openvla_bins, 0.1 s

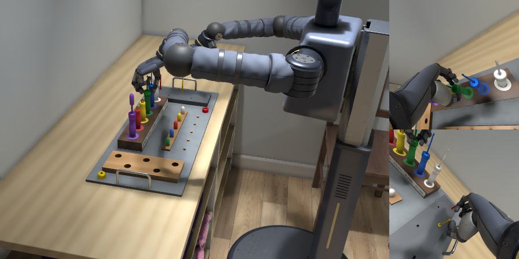R -53 -224 1895, -17 86 48, -98 -10 -17, 13, tips 17 27 106, 18 66 108, 6 44 74, -10 40 66, -21 39 59. L -170 -144 1664, -4 88 47, 100 2 6, 26, tips 15 -27 124, 24 -67 125, 7 -67 125, -10 -39 65, -21 -39 59. Base. Camera 854, 5 -87 -50

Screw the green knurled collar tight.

128 128 128 128 128 128 35 128 128 128 128 128 128 128 128 128 128 128 128 128 128 128 127 128 128 130 89 106 68 128 128 128 128 128 128 128 128 128 128 127 128 128 128 128 128 128 128
